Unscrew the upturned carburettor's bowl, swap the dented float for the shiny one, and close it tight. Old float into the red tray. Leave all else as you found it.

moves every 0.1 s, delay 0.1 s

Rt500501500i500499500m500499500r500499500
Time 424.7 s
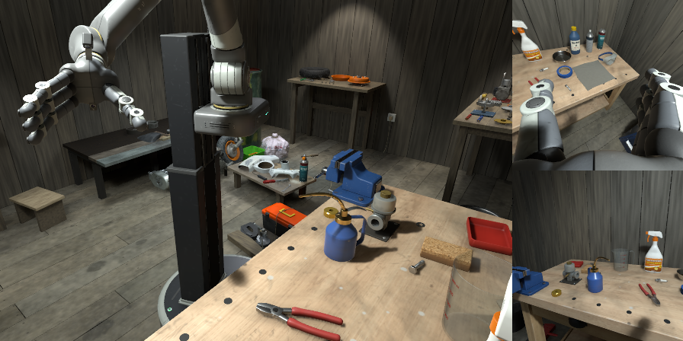C524 R423546406527540412406491467152t500408676i530590678m500590678r470590678e468461515

R506501502501500500500t500509500i500491500m500491500r500491500
R516503506502500499500t500512500i500488500m500488500r500488500
R530505510503500498500t500511499i500489499m500489499r500489499
R540507513505499497500t500508499i500490499m500490499r500490499
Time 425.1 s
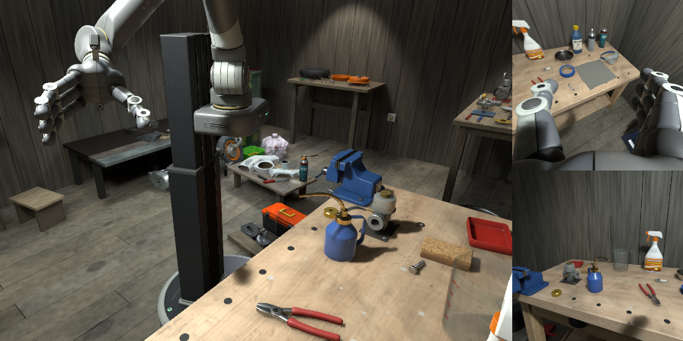C524 R430548408528542413406494467136t500419676i530578678m500578678r470578678e470459520

R546509514506499496500t500507500i500489500m500489500r500489500
R548510515507500496500t500506500i500488500m500488500r500488500
R549509516508499496500t500507500i500488500m500488500r500488500
R549509516509499496500t500507499i500488500m500488500r500488500
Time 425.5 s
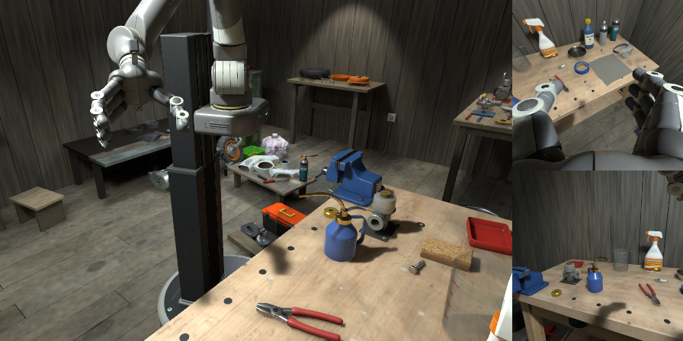C524 R451552415531549418406503466114t500426676i530564678m500564678r470564678e475455532

R549509515509500495500t500508499i500488500m500488500r500488500
R549509515509500495500t500509499i500488500m500488500r500488500
R549509515510499496500t500510500i500495500m500495500r500495500
R549509515510500497500t500510500i500495500m500495500r500495500
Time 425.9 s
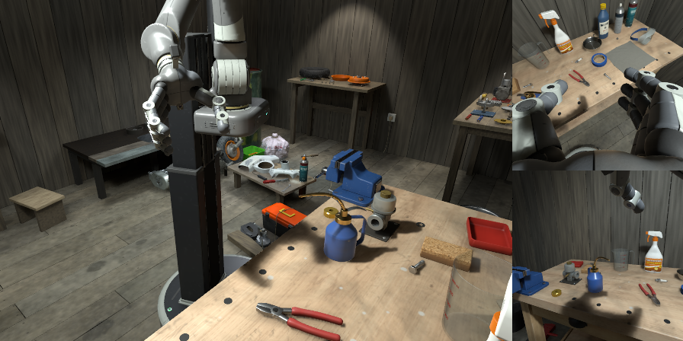C524 R473556423534557426407514467092t500436676i530551678m500551678r470551678e476452544

R549510515510500497500t500511500
R549510515510500496500t500505500i500499500m500499500r500499500
R548509514510501496500t500506500i500495500m500495500r500495500
R549510515511501497500i500499500m500499500r500499500
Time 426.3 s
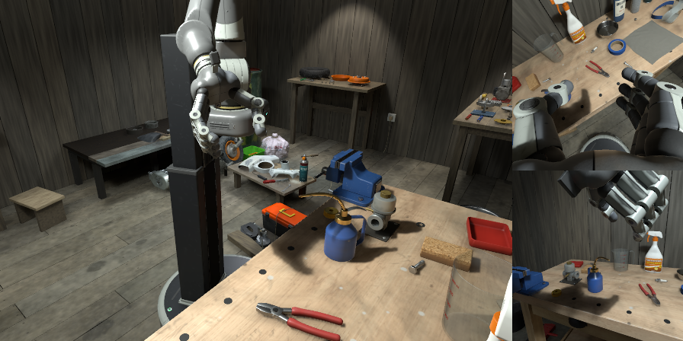C524 R495561430537566435407523471081t500444676i530549678m500549678r470549678e477452550

R549509515511501498500t500502500i500499500m500499500r500499500
R549509515511502498500t500511500i500496500m500496500r500496500
R547509514510502498500t500503500i500501500m500501500r500501500
R545509514509502498500
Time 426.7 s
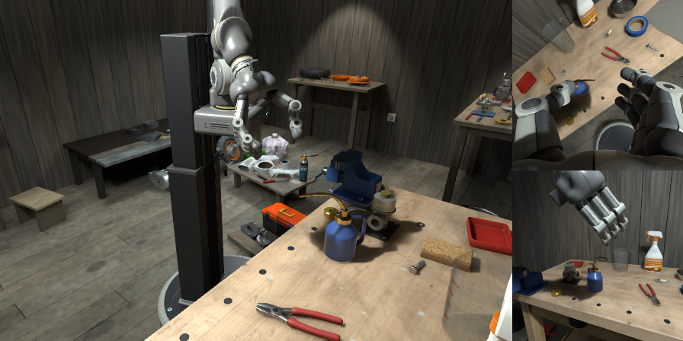C524 R516565437537575445407530478071t500451676i530546678m500546678r470546678e478452551

R543508513509502499500
R542507513509502499500
R541508512509503499500
R542509513509503500500
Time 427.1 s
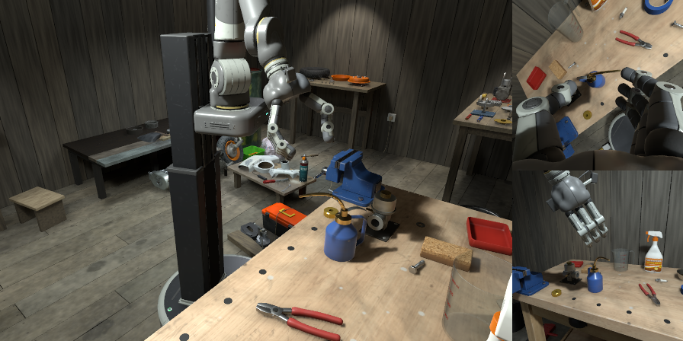C524 R535569443536581454407533486075t500450676i530548678m500548678r470548678e483452547

R543508513508503500500
R544508514508503500500
R547508515508503501500
R549509515508503501500
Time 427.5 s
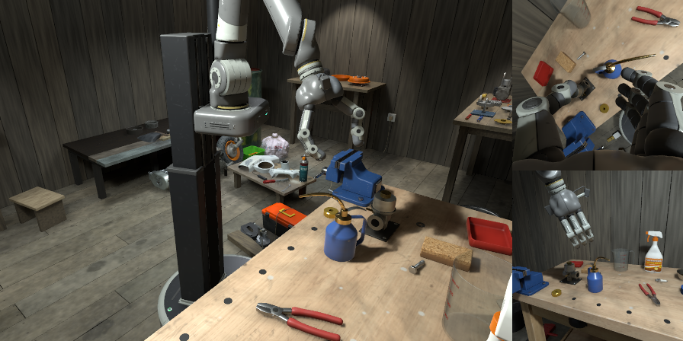C524 R555573450533587463406533494075t500450676i530548678m500548678r470548678e490453541

R550510515508503501500
R549511515507503501500
R549512516506503501500
R544520514506503501500
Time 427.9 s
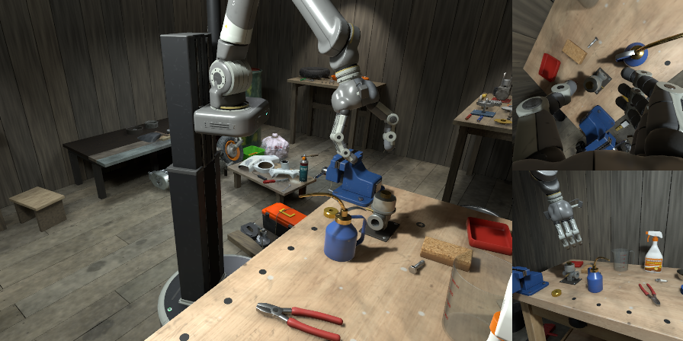C524 R577578457529591472405531502075t500450676i530548678m500548678r470548678e503457536

R536530511505502501500e532515481
R524534507504502501500e527515481
R512531503503502501500
R504522502502501500500
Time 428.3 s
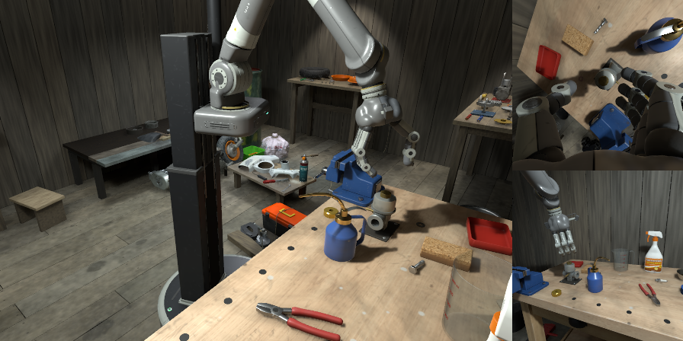C524 R588592460525594477404528507075t500450676i530548678m500548678r470548678e516463529

R501511501
R499503500
hold
hold
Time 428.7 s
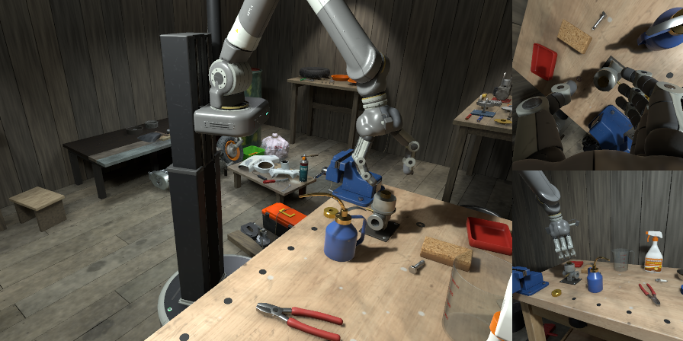C524 R589595461526594477404528508075t500450676i530548678m500548678r470548678e518464527

hold
R501506500504508500500
R502513499509518501500
R504518499512528502500
R503519498514536503500
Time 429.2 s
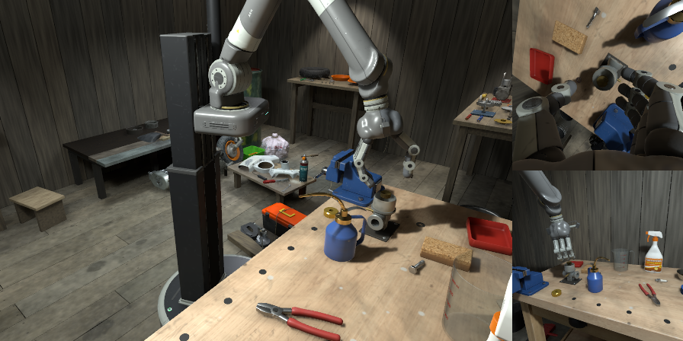C524 R589599461521596482408525528075t500450676i530548678m500548678r470548678e524468526

R502520499515540504500
R502520498514541505500e536527499
R502520498511537506500e540529507
R502518500507530506500e539530512
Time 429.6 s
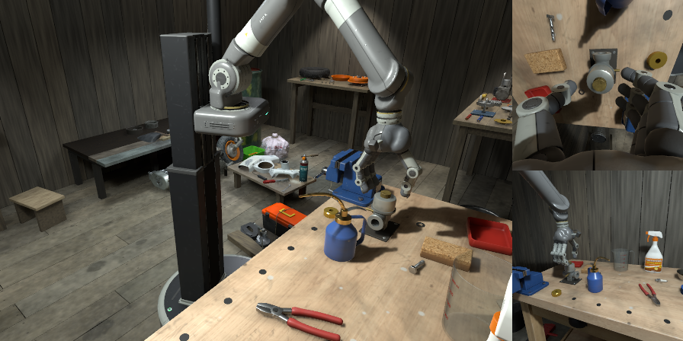C524 R590608460507600495441508580075t500450676i530548678m500548678r470548678e541480527

R501514500504520504500e529524510
R500512500502511502500e517516505
R499508499501504501500e510509503
R499504500e506505503
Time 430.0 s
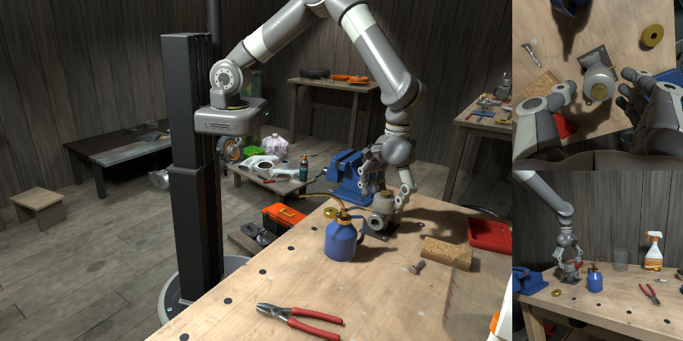C524 R590614460500600500465500594075t500450676i530548678m500548678r470548678e550488530

R500501500
hold
hold
R500500500
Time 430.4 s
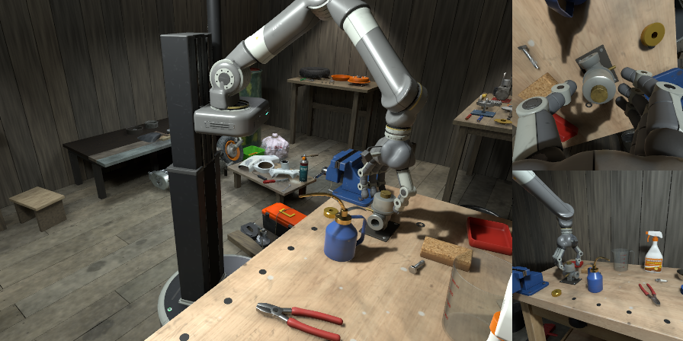C524 R590615460500600500464500593075t500450676i530548678m500548678r470548678e550488530

Rt500504500i500496500m500496500r500496500
Rt500512500i500488500m500488500r500488500
R500500499t500512500i500488500m500488500r500488500e503503504
Rt500512500i500488500m500488500r500488500
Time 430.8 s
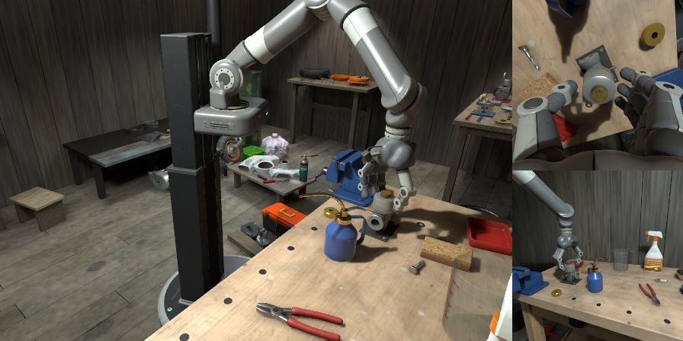C524 R590615460500600500464500593063t500456676i530542678m500542678r470541678e551489531

Rt500512500i500489500m500501500r500489500
R500499499500496500500t500504499i500499499m500497499r500499499
R501500499500491500500t500513496i500497498m500491498r500497498e501500501
R500500501500484500500t500521492i500493497m500482496r500493497
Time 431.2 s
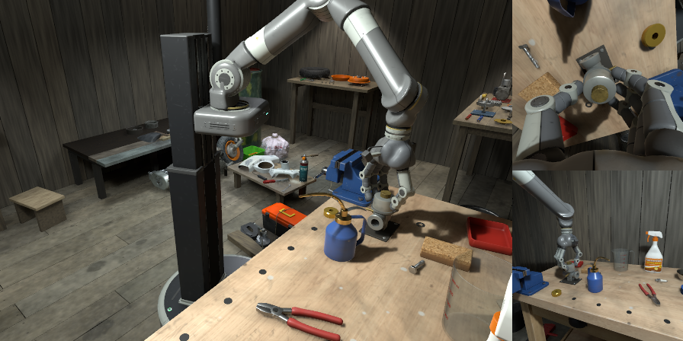C524 R590615460500600500460500592055t500464676i530532678m500542678r470532678e551489531

R500500501500475500500t500522492i500491498m500481496r500491498
R500500501500463500500t500525492i500489498m500477496r500489498
R500499502500453500500t500525492m500476496
R500499502500449500500i500493499m500475495
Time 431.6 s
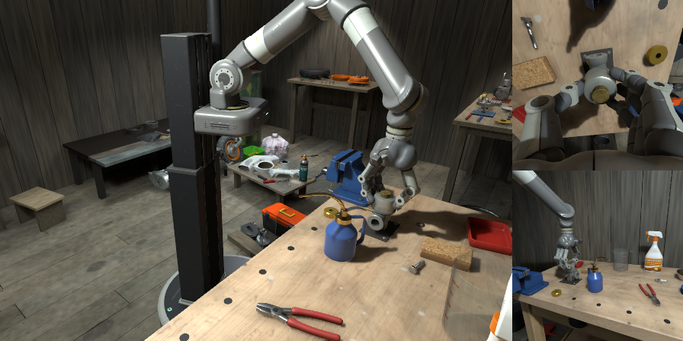C524 R591615460500600500424499565052t500466675i530526676m500541678r470527676e548487527

R499499502500448499500m500476495
R499499502500449499500
R499499501500449500500
R499499501500449500500
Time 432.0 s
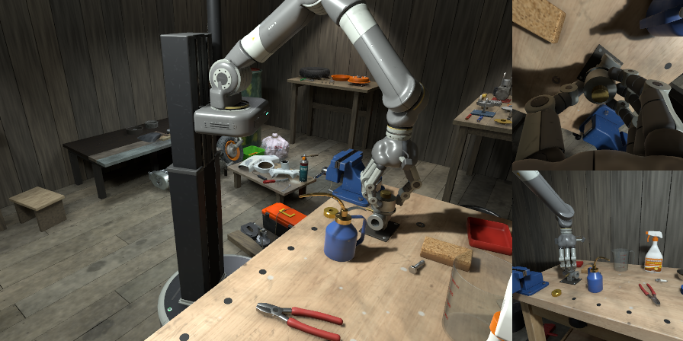C524 R591615461499600500400499492052t500466675i530526676m500541678r470527676e543484521

R498499501500450499500e483493484
R498499501500450499500
R498499500500449499500
R498499500501449500500
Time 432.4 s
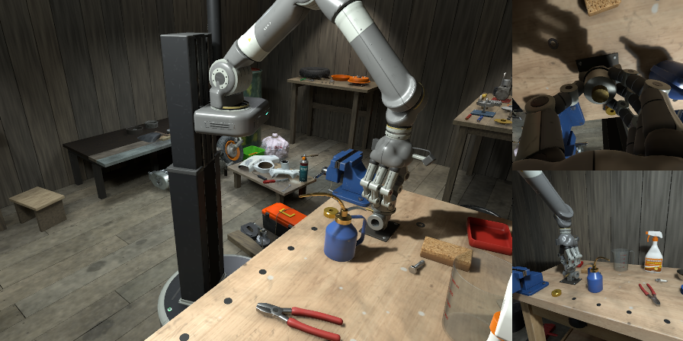C524 R591615462500600499435499424052t500466675i530526676m500541678r470527676e537482515

R498499499501450500500
R498499499500450500500
R498499499500450500500
R498499498501450500500
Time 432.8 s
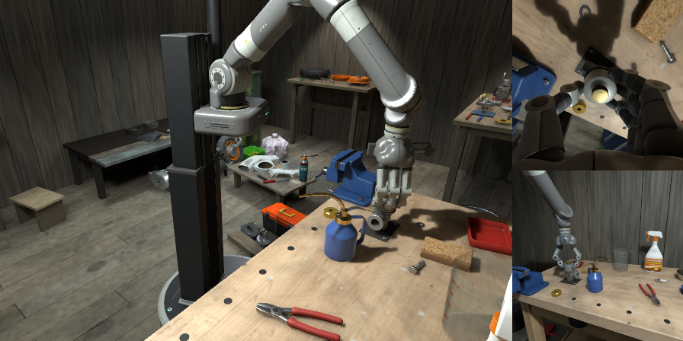C524 R590615462500600499507499400052t500466675i530526676m500541678r470526676e532482510

R498499498501449500500
R499499498501449500500e485502483
R499499497501450500500
R499499497500450500500
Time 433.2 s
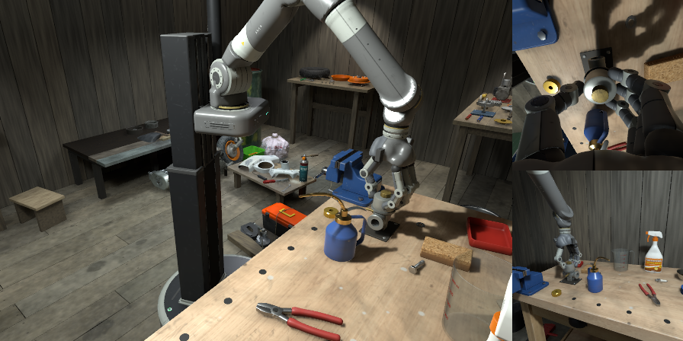C524 R589615462500600500576500435052t500466675i530526676m500541678r470526676e526482503

R500499497500450500500
R500499497500450500500
R501499498500450500500
R501499498500450501500
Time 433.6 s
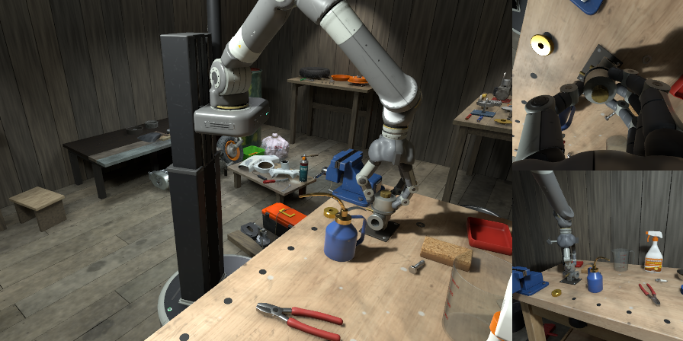C524 R589615461501600500600499506052t500466675i530526676m500541678r470526676e521484498

R502499498500449501500
R502499498500449500500e489508485
R502499499500450500500
R502499499500450500500
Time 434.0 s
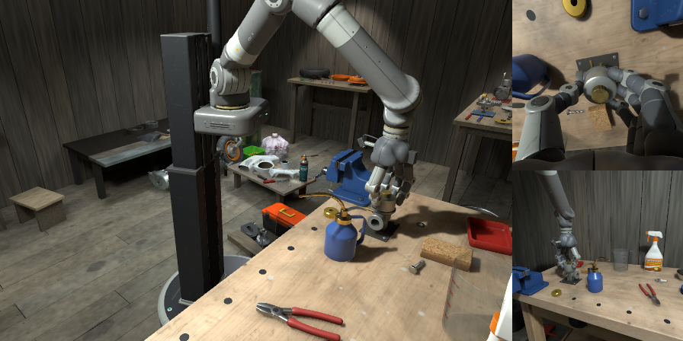C524 R589614460500600500566500575052t500466675i530526676m500541678r470526676e516487492

R502499500500450500500
R502499500500450500500
R502499501499449500500
R502499501499449500500e490510487
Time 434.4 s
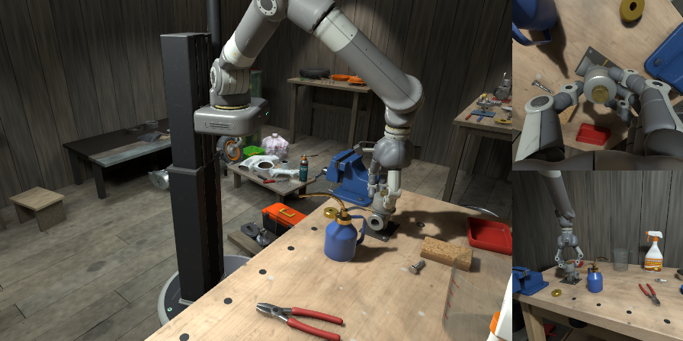C524 R590614460500600501494499600052t500466675i530526676m500541678r470526676e513490487

R501499501500453500500
R500499501500472500500
R500499501499491500500
hold
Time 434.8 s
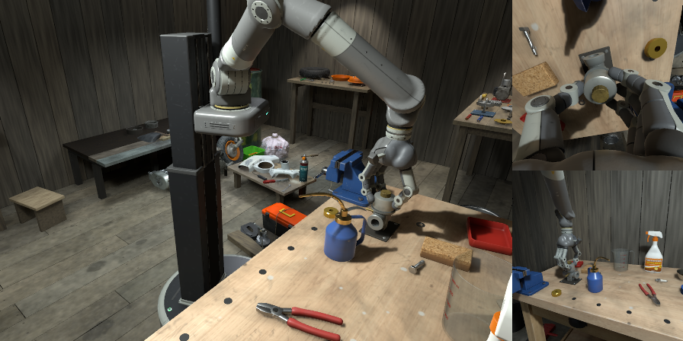C524 R590614460500600500443500582052t500466675i530526676m500541678r470526676e511492484

hold
Rt500513497i500497499m500488498r500496499
Rt500499500i500500501m500499500r500499500
R500499501500501500500t500499500i500502500m500501500r500502500
R500500500t500498500i500503500m500503500r500503500
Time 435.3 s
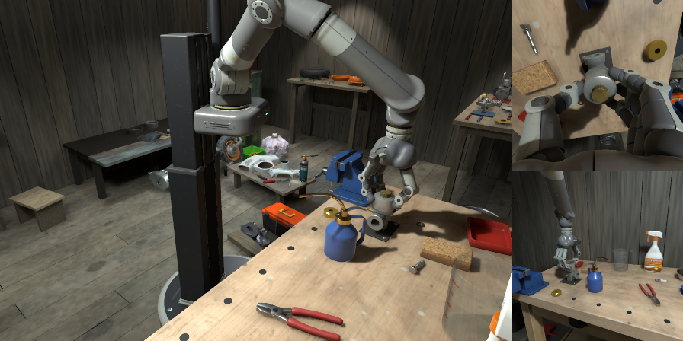C524 R590614460500600500443500582055t500464676i530526677m500542679r470527677e511492484

R500500500500502499500t500497500i500505500m500504500r500504500
R500500500500504499500t500492500i500514501m500508500r500513501
R499500500500511500500t500491500i500518501r500515501
R499500500500521500500t500493500i500513501m500502500r500511501
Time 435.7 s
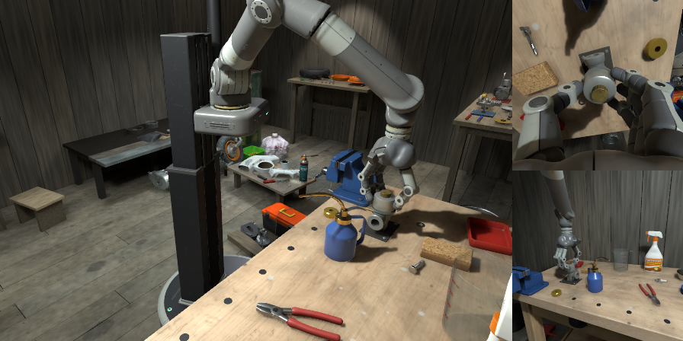C524 R590614460500600500448500585065t500459676i530535677m500548679r470535677e511492484

R499500500500534500500i500506500m500497499
R499500500500545500500i500501500m500495499r500502500
R499500500500550500500e506494508
R499499500500551500500
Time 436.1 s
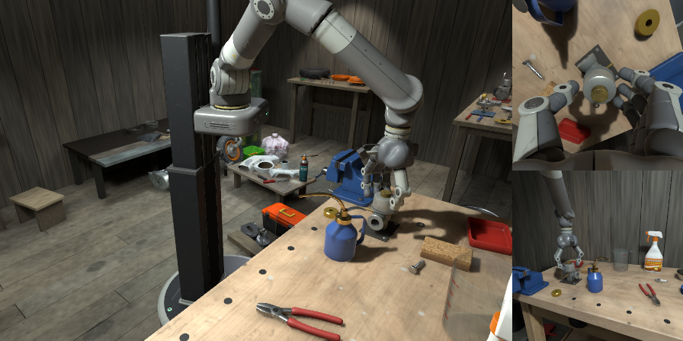C524 R590614460500600500502500600068t500454676i530544678m500546678r470543678e513489488

R498500500500551500500
R499500501500551500500
R499499501500551500500
R499499501500551500500
